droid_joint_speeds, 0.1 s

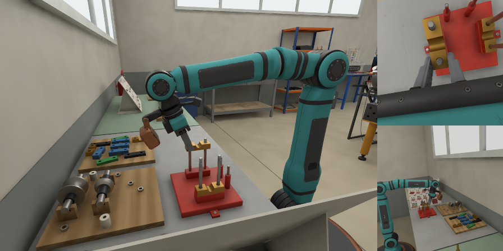R joints 3 -5 103 -1 104 -3, 520 -27 995, -38 0 -93, 0 100 0, 28. Base. Camera 667 551 1282, -23 -91 -34, -97 25 -1

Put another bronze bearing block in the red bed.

[-0.01, 0.03, 0.24, 0.00, -0.27, 0.01, 1.00, 0.000, 0.000, 0.00]
